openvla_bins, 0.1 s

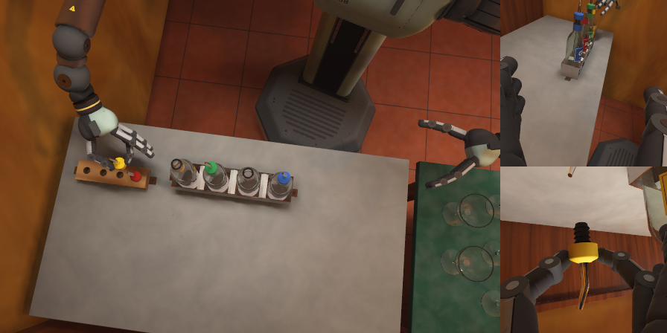R -335 -11 993, 28 83 48, 93 -36 8, 23, tips 0 -21 144, 23 82 144, 0 19 146, -23 84 142. L 433 -31 940, -97 12 20, -10 -99 11, 126, tips 0 76 145, 23 -74 147, 0 -74 147, -23 -74 147. Base. Camera 1169, 0 -20 -98

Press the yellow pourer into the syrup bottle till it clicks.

142 127 116 128 128 128 16 128 128 128 128 127 128 128 128 128 128 129 128 128 128 128 128 128 128 255 128 128 128 128 128 128 128 128 128 128 128 128 128 128 128
